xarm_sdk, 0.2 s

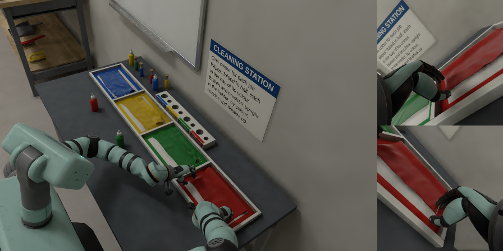R 607 -147 34, 7 4 -100, 100 -1 7, 27, tips 13 19 104, 18 59 105, 3 59 105. L 624 73 34, 40 -12 -91, -91 -4 -40, 27, tips 13 -19 104, 18 -59 105, 4 -59 105. Base. Camera 108 -506 1066, 47 56 -68, 80 -59 7
right.set_servo_cartesian([606.8, -146.7, 34.3, 176.2, -2.1, 89.7])
right.set_gripper_position(286)
right.move_thumb(12.6, 19.2, 104.2)
right.move_index(17.9, 58.7, 104.9)
right.move_middle(3.4, 59.3, 105.0)
left.set_servo_cartesian([624.1, 73.1, 33.5, -156.1, -7.3, -90.5])
left.set_gripper_position(286)
left.move_thumb(12.7, -19.3, 104.0)
left.move_index(18.1, -59.2, 104.8)
left.move_middle(3.8, -58.9, 105.1)
base.move(0.0, 0.0, 0.0)

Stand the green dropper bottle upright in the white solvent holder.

right.set_servo_cartesian([600.1, -145.8, 53.4, 177.5, -2.0, 89.7])
right.set_gripper_position(285)
right.move_thumb(12.6, 19.3, 104.2)
right.move_index(18.0, 58.7, 104.8)
right.move_middle(3.4, 59.2, 105.0)
left.set_servo_cartesian([617.9, 72.4, 52.1, -159.3, -6.5, -90.4])
left.set_gripper_position(285)
left.move_thumb(12.7, -19.4, 104.0)
left.move_index(18.1, -59.1, 104.8)
left.move_middle(3.8, -59.3, 105.1)
base.move(-0.1, -0.1, 0.0)
